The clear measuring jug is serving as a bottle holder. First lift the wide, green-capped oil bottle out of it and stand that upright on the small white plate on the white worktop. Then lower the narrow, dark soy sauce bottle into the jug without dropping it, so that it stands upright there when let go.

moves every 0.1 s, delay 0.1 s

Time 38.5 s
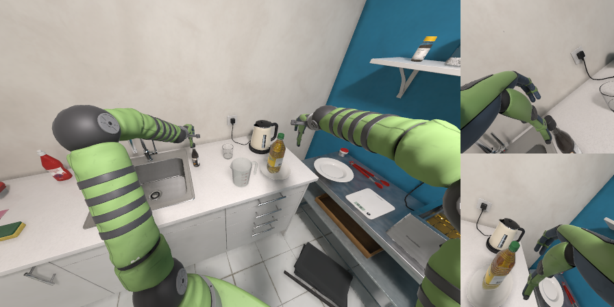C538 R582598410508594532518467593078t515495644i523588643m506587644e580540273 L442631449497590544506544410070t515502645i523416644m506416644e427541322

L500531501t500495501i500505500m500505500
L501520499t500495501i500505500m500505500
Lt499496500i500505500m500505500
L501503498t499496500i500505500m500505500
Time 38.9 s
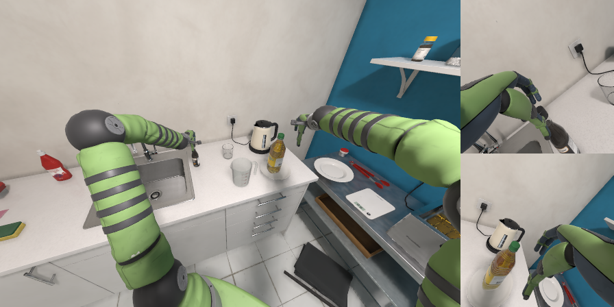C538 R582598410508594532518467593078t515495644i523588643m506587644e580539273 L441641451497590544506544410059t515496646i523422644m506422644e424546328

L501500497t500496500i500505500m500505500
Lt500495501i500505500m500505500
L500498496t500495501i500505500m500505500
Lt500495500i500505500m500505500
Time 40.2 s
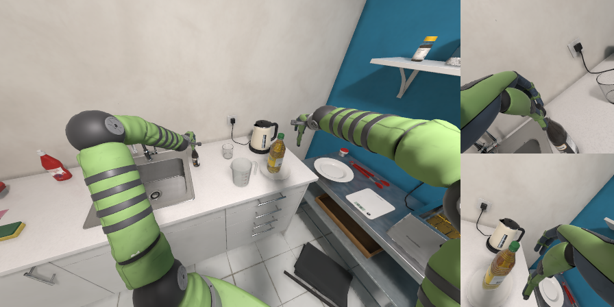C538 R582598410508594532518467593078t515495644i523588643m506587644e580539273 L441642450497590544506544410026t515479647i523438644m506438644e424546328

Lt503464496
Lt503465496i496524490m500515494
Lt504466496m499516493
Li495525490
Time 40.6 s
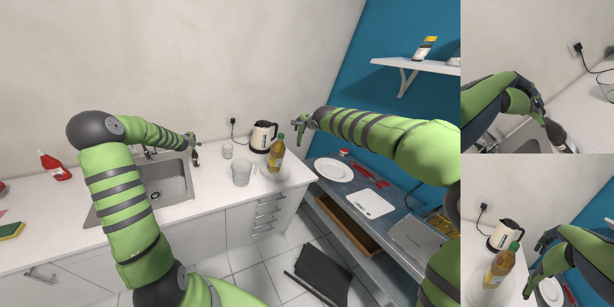C538 R582598410508594532518467593078t515495644i523588643m506587644e580539273 L441642450497590544506544410022t513475647i524438644m506437644e424546328

hold
hold
hold
L501497498
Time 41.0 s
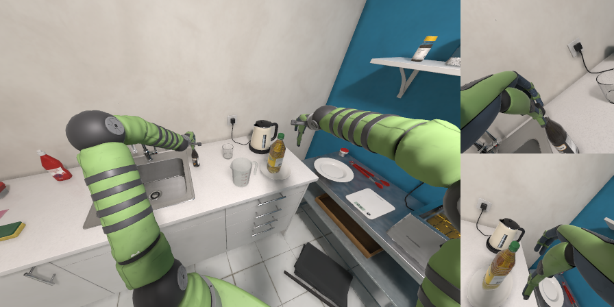C538 R582598410508594532518467593078t515495644i523588643m506587644e580539273 L441642450497590544506544410022t513475647i522438644m505438644e424546328

hold
Lt505465496i497525489
hold
hold
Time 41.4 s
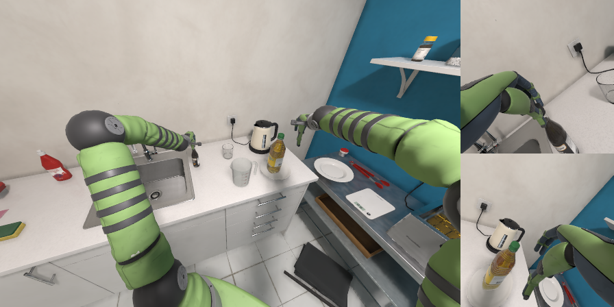C538 R582598410508594532518467593078t515495644i523588643m506587644e580539273 L442642450497590544506544410022t514475647i522438644m505438644e424546328

hold
hold
hold
L501491499
L501482499
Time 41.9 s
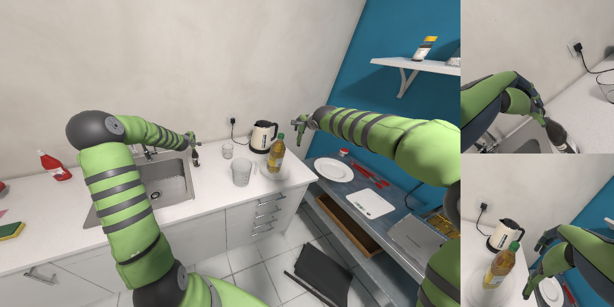C538 R582598410508594532518467593078t515495644i523588643m506587644e580539273 L442642450497590544506544410022t514475647i522438644m505438644e424546328

L501466499
L501451498
L501437497
L503430497
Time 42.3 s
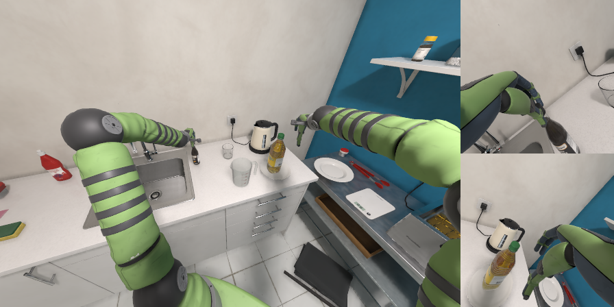C538 R582598409508594532518467593078t515495644i523588643m506587644e580539273 L442635450497590544506544410022t514475647i522438644m505438644e426543324

L508430494500501500500
L514433491500502500500
L525441486500503500500
L537450481500504500500
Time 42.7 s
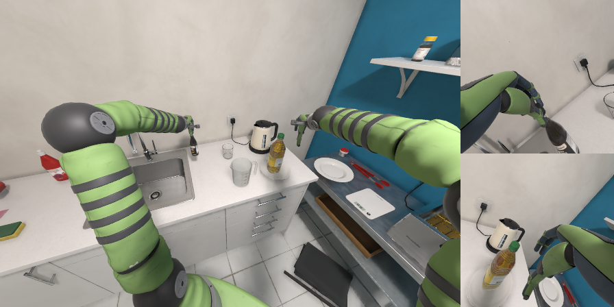C538 R582598410508594532518467593078t515495644i523588643m506587644e580539273 L443614449497590544506544410022t514475647i522438644m505438644e430537315

L549464475500505500500
L559477469500506500500
L566488466500507500500
L569495464501507501500
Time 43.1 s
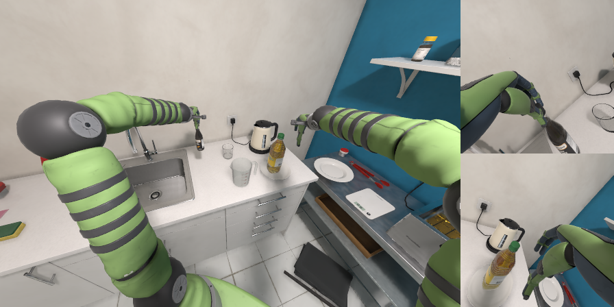C538 R582598410508594532518467593078t515495644i523588643m506587644e580540273 L456601443499590544501544410022t515475647i522438644m505438644e431534307

L570497464501507501500
L570498464501507500500
L571498464500507500500
L571499464500507500500
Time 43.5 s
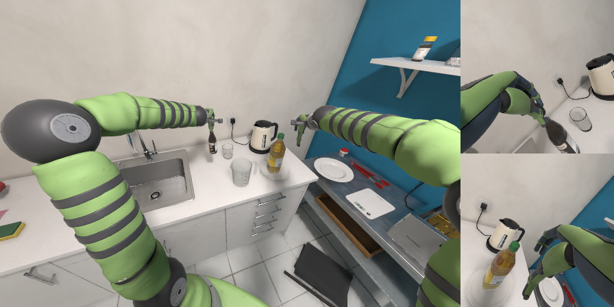C538 R582598410508594532518467593078t515495644i523588643m506587644e580540273 L477600433502589545494545411022t515475647i522438644m505438644e432532304

L570499464500506500500
L568499465500506500500
L563498467500506500500
L555498471500506500500
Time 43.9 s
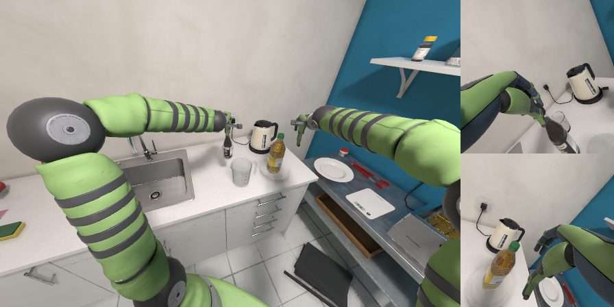C538 R582598410508594532518467593078t515495644i523588643m506587644e580540273 L499601422505589544488545411022t515475647i522438644m505438644e434532304

L543498477500505501500
L531498483500504500500
L519498489500503500500
L510498494
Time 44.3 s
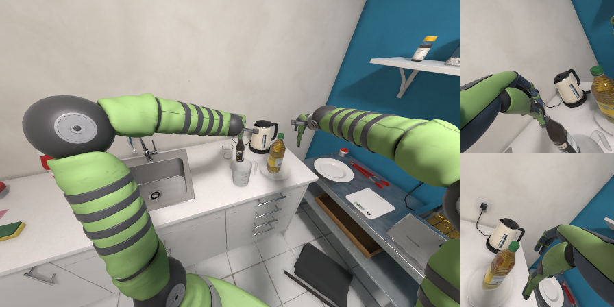C538 R582598410508594532518467593078t515495644i523588643m506587644e580539273 L514601415507590544483544412022t515475647i522438644m505438644e437532306

hold
hold
hold
hold
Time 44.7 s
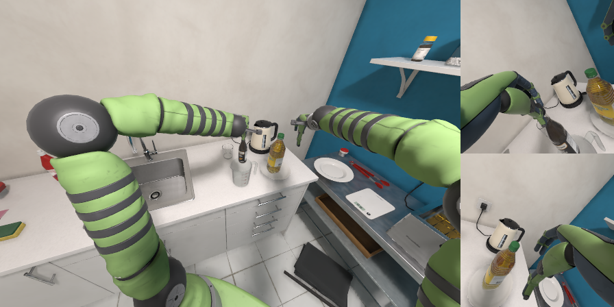C538 R582598410508594532518467593078t515495644i523588643m506587644e580539273 L517601414508590544482544412022t515475647i522438644m505438644e438532307

hold
Lt503466496m501515494
hold
L499499498
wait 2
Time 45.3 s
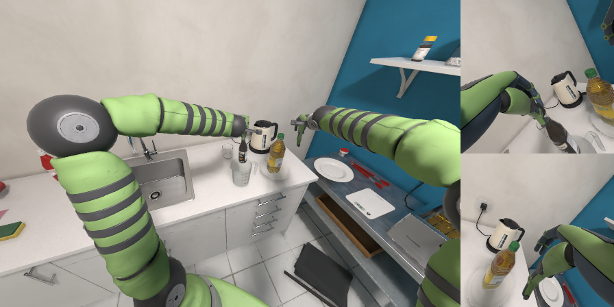C538 R582598410508594532518467593078t515495644i523588643m506587644e580539273 L517601414508590544482544412022t514475647i522438644m506438645e438532307

hold
hold
L500503498
L500509498
L500520498
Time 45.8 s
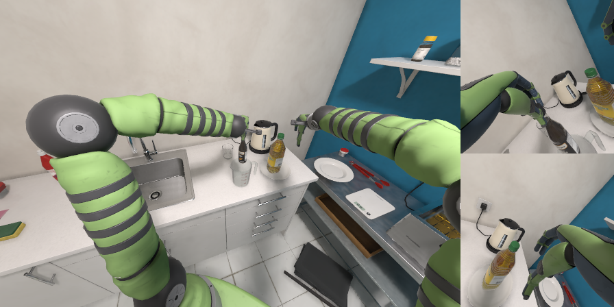C538 R582598410508594532518467593078t515495644i523588643m506587644e580539273 L517601414508590544482544412022t514475647i522438644m506438645e438532306

L500530499
L500542499
L500551499
L500556499501500500500
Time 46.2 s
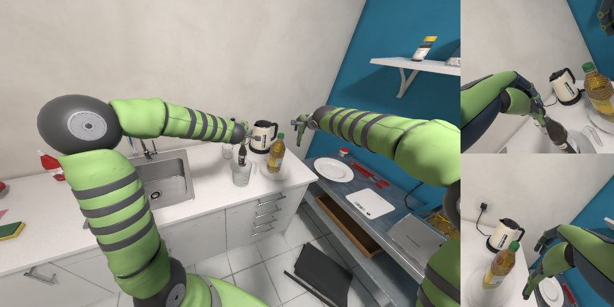C538 R582598410508594532518467593078t515495644i523588643m506587644e580540273 L517609414508590544482544412022t514475647i522438644m506438645e439532310

L500558498
L501555498
L500550498
L500542499
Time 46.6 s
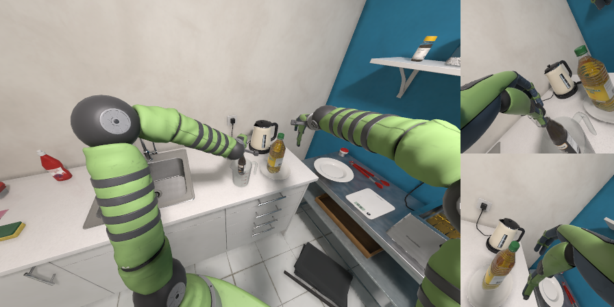C538 R582598410508594532518467593078t515495644i523588643m506587644e580539273 L517627414507589544482545412022t514475647i522438644m506438645e443535318

L500534498
L500524499
L500515498
L500507498
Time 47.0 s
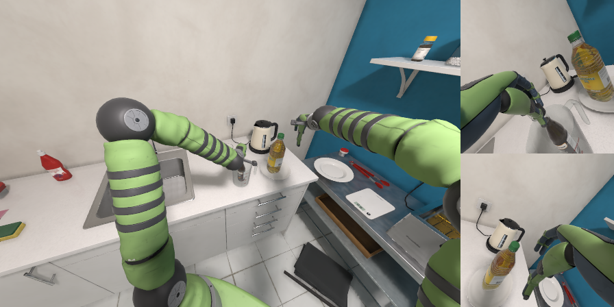C538 R582598410508594532518467593078t515495644i523588643m506587644e580539273 L516639414508589544482545413022t514475647i522438644m506438645e446539325

hold
L500501498
hold
hold
